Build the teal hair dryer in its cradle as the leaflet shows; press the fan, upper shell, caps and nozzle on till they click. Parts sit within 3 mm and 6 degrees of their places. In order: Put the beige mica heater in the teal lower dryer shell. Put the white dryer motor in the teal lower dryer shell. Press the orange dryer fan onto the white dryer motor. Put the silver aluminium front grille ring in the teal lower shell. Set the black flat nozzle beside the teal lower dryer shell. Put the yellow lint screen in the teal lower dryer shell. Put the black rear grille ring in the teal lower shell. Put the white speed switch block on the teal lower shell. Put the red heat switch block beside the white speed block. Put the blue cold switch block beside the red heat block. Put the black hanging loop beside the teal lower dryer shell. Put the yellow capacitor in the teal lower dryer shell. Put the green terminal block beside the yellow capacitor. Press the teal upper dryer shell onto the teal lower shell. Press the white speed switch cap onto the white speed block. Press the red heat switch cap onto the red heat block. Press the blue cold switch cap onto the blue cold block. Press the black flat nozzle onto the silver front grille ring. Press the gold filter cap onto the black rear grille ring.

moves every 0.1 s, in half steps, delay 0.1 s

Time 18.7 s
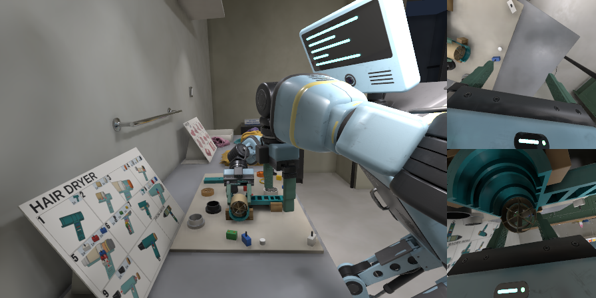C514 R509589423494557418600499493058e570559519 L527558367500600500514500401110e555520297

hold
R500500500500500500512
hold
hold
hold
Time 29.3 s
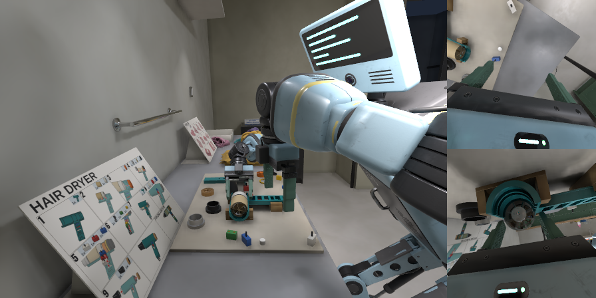C514 R510590434494556418600500493070e575558526 L527558367500600500514500401110e555520297

R501474502
R506462515508502499500
R514460531518502498495
R525468561533500498500
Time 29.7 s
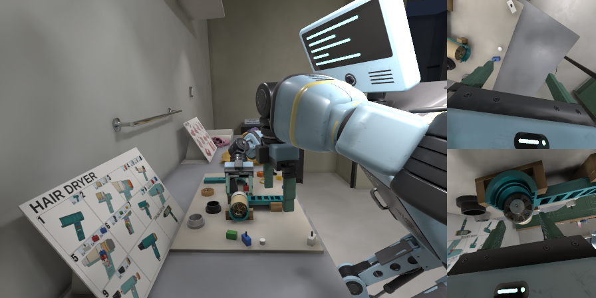C514 R511585435494558419600500493070e575555527 L527558367500600500514500401110e555520297

R536482587547498495500e524422531
R542496608558500496500e528420530
R548508619566500495500e531424525
R551516626568500494500
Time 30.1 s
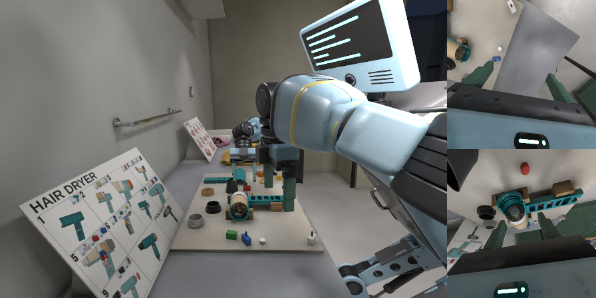C514 R518581453495581442600500493065e580539534 L527558367500600500514500401110e555520297

R550516629568500494500
R550522629570500493500
R550524629570500493500e520464508
R550526629570500493500e520468508
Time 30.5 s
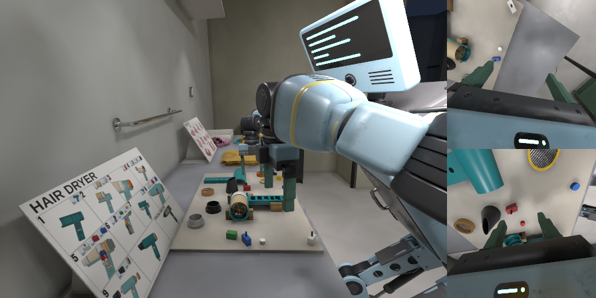C514 R530585484500600495600500492065e588526538 L527558367500600500514500401110e555520297

R548526625568500494500
R547528615562500494500
R541526600556500494500
R530520574541498495500
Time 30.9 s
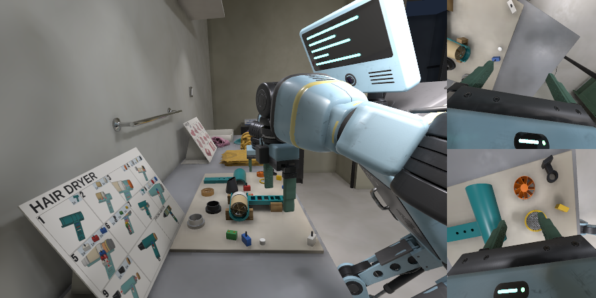C514 R539590507503593537600500492065e591524540 L527558367500600500514500401110e555520297

R519514546526498497500
R510508522515500499500
hold
hold
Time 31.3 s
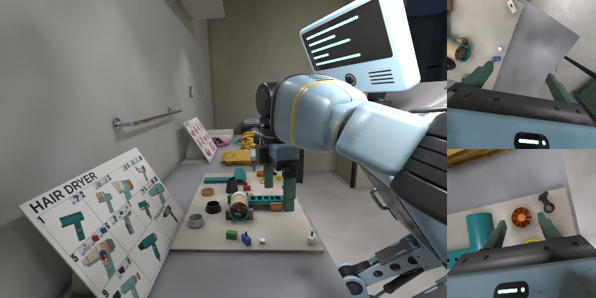C514 R544593518505582556600500492065e592525541 L527558367500600500514500401110e555520297

hold
hold
R500508500
R498516501499500498500
R498526501e492504495
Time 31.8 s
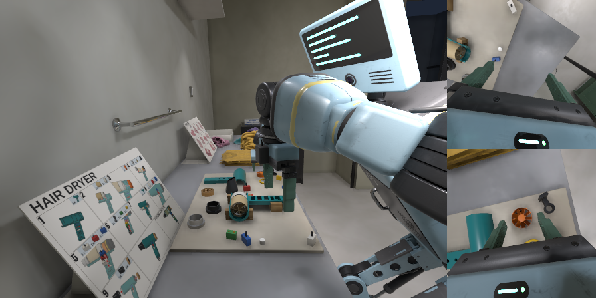C514 R544594518505582557600500492065e591526541 L527558367500600500514500401110e555520297

R500532500
R499526498
R500518500
R500508500
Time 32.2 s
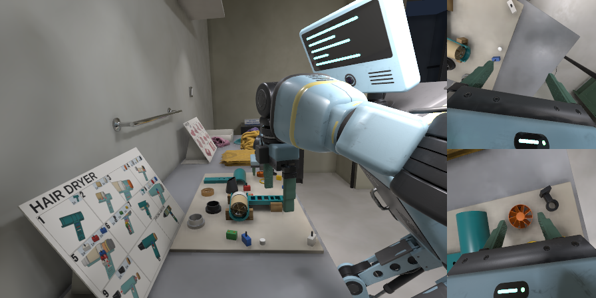C514 R544599518505582556600499492065e590527540 L527558367500600500514500401110e555520297

hold
hold
R500500500500500500472
hold
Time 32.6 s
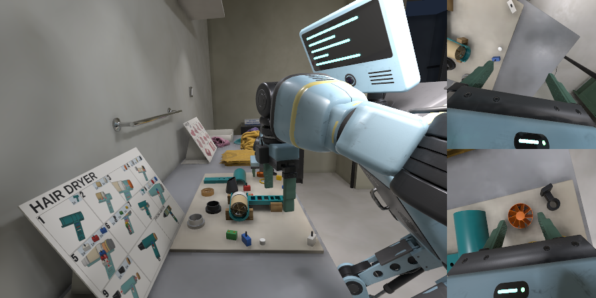C514 R544600518505582556600499492065e589528540 L527558367500600500514500401110e555520297

hold
hold
hold
hold
R499492496498500501500
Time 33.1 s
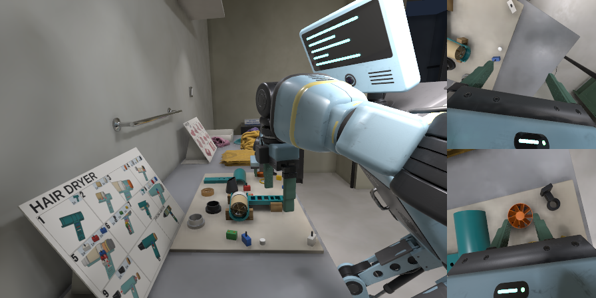C514 R544600518505582556600499492047e589528540 L527558367500600500514500401110e555520297

R496480489492500501500 L501500502500500500460
R486466469481500501500 L503504514500502500460
R476458447467500502500 L507510531500504500460
R465460421452500503500 L513520559500504500460
